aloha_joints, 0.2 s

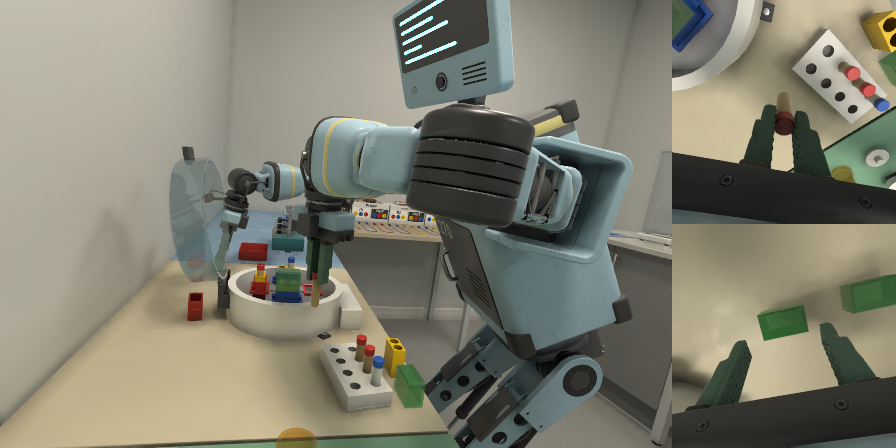R joints 111 17 -87 50 -100 76 24, 707 -179 87, 20 3 -98, 16 -99 0, 66. L joints 125 52 -93 123 95 -90 -63, 422 216 167, -1 0 -100, -72 69 0, 17. Torso joints 396. Base. Camera 415 819 366, -3 -99 -17, -99 1 10
[2.178, 0.910, -1.626, 2.142, 1.667, -1.565, -1.102, 0.15, 1.939, 0.305, -1.519, 0.866, -1.746, 1.325, 0.411, 0.60, 0.396, 0.000, 0.000, 0.000]

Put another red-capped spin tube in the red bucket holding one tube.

[2.191, 0.724, -1.600, 1.980, 1.689, -1.582, -0.840, 0.12, 1.939, 0.306, -1.519, 0.867, -1.746, 1.324, 0.411, 0.60, 0.396, 0.000, 0.000, 0.000]
